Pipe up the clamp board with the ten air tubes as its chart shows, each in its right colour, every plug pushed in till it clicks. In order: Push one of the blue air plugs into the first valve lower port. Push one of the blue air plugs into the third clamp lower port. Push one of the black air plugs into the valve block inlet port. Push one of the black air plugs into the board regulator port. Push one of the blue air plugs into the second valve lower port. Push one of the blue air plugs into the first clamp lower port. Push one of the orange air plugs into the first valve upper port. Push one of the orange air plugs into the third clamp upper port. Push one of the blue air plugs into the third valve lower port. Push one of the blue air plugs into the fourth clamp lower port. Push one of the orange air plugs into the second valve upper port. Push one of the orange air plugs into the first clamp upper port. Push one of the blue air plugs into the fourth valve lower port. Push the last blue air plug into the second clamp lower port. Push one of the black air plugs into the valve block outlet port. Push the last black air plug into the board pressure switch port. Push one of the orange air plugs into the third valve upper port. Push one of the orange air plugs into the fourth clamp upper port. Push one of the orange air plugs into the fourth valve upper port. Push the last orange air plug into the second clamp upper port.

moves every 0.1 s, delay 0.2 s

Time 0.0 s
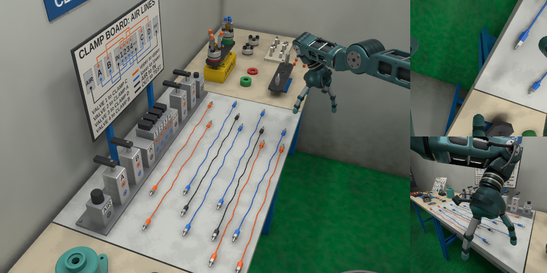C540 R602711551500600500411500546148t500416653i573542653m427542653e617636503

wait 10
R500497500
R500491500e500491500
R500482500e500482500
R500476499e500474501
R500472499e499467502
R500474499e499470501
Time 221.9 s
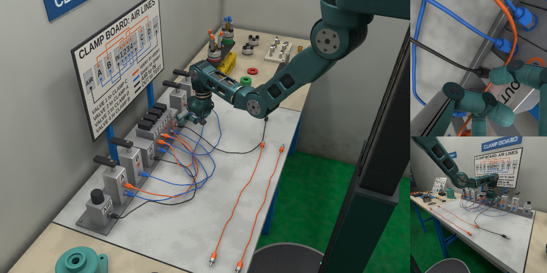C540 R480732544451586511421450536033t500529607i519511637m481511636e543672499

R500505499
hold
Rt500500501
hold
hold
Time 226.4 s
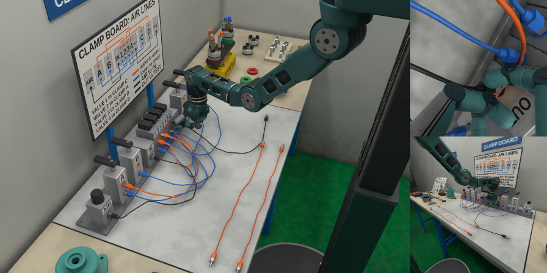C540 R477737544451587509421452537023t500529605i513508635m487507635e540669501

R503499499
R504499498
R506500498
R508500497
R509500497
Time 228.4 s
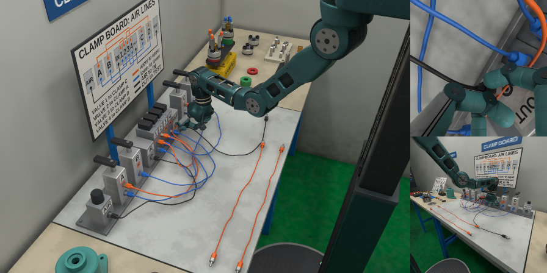C540 R482737543451587509421451537023t500529606i513508635m487508635e544672499

R500500500
hold
hold
R499500500497499500500
R498500501495498501500
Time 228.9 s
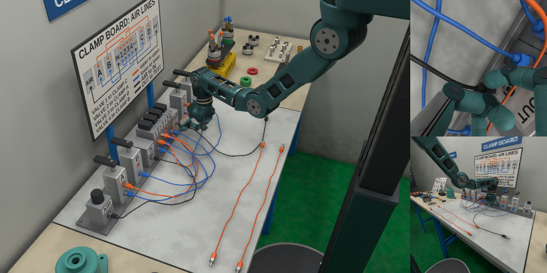C540 R482737542451587509421451537023t500528603i513508635m487508635e545673498

R498499502493498502500
R498500501493498501500
R496500502
R494500502
R493499502
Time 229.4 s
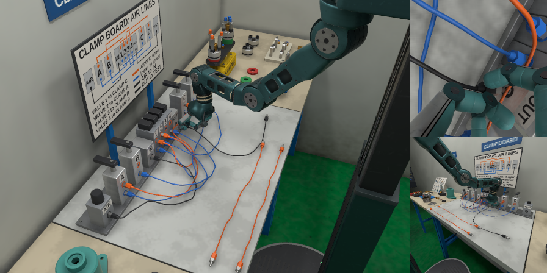C540 R481737542450586499420454539023t500528603i513508635m487508635e543670503

R492499502
R491500503
R491500504500500501500
R489499505
R488499505
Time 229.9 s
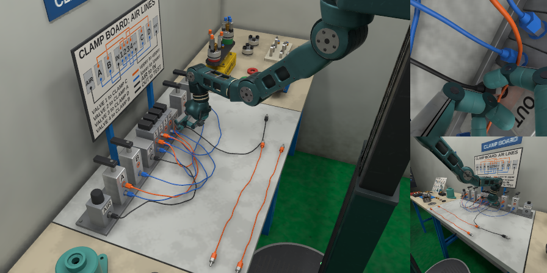C540 R478737544450586499420454540022t500528603i513508635m487507634e539666505

R487498505
R489499504t500501503
Rt500501502
Rt500500498
R497499501t500497499
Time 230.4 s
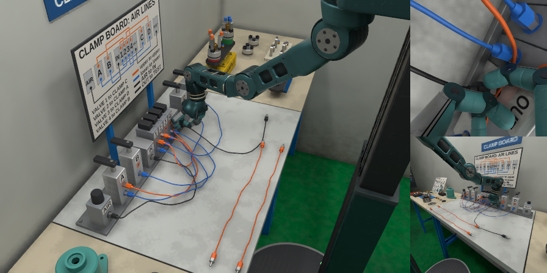C540 R475737545450586499421454540022t500529604i513507634m487507634e536662508

R502499500500499500500t500496500
R504500499t500499499
R505500498
R505500498
hold
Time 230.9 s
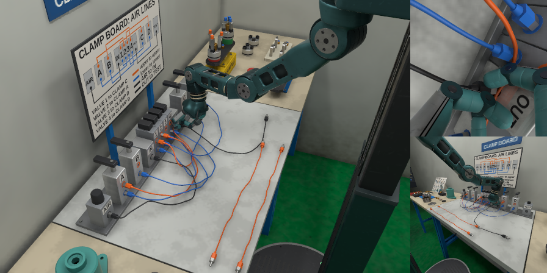C540 R476737545449586499421453540021t500527603i513508635m487507635e537664507

hold
Rt500502503
hold
R501499499t500491514i496498501m503498502
R502497499t500463529i501500501m499501502
